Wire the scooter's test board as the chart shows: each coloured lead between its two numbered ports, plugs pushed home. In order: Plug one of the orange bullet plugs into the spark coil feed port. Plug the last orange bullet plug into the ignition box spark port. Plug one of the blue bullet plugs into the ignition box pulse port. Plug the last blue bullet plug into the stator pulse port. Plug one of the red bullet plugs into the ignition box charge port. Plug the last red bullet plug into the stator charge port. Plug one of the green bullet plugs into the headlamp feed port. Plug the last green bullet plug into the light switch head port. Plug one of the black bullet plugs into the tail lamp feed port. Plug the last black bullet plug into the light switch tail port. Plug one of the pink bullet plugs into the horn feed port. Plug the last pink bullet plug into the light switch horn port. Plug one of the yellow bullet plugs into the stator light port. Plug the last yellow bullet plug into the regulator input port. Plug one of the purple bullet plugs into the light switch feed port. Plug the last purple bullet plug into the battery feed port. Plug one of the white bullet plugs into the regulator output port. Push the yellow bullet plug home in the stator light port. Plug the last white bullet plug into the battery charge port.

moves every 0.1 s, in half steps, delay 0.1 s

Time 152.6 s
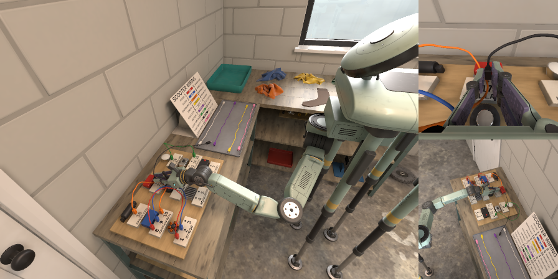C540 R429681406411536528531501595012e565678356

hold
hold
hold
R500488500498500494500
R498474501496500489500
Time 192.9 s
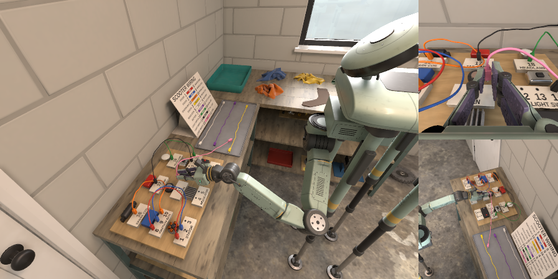C540 R456676401411534529531501595012e588686348

R490504474
R496500489
hold
R500500500
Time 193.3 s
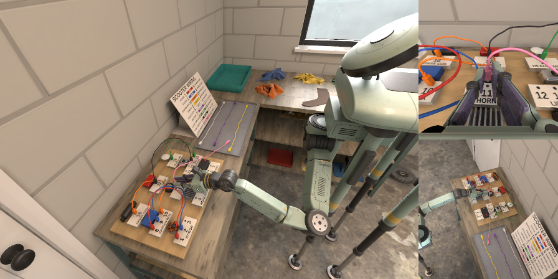C540 R454677397411534529531501595012e588685347

hold
hold
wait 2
R501508497503500501500
R501516497504500500500
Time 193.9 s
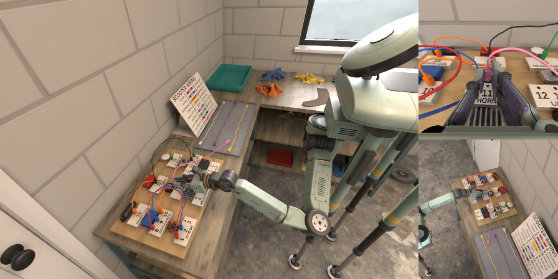C540 R454677396411534529531501595012e588686347

R502522499
R500522500
R500524500
R500526500
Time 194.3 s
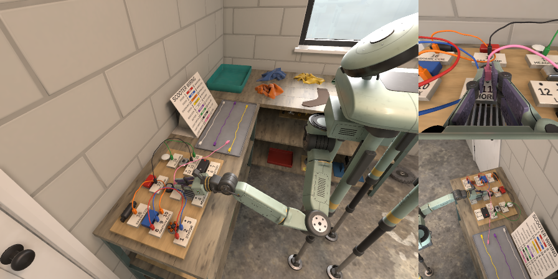C540 R454681396410533529531499595012e590689348

R500528500
R498532501
R496530501
R496522501
